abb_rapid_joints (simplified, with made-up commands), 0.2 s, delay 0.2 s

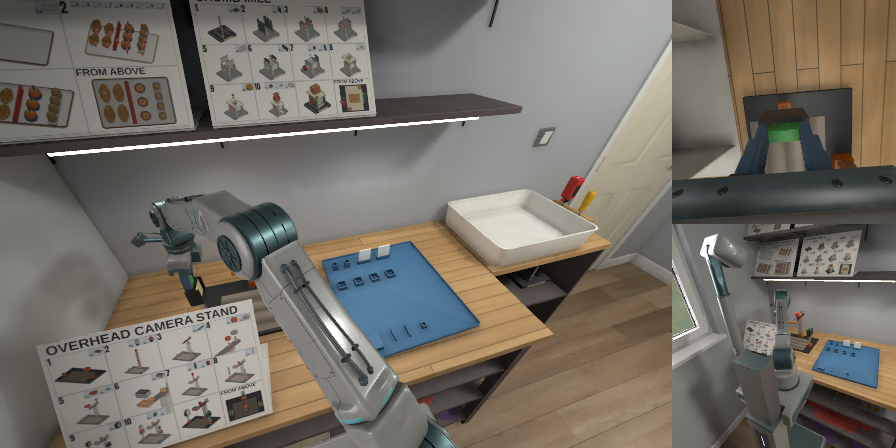R joints -27 48 9 63 0 64 -56, 612 373 211, 1 14 -99, 100 -2 1, 32. Torso joints 608. Base. Camera 6 124 775, 77 -24 -59, -30 -96 0
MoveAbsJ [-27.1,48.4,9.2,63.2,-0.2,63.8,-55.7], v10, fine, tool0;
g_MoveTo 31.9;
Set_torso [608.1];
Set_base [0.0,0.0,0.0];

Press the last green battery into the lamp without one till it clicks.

MoveAbsJ [-27.1,50.0,9.1,63.0,-0.4,62.9,-55.8], v40, fine, tool0;
g_MoveTo 0.0;
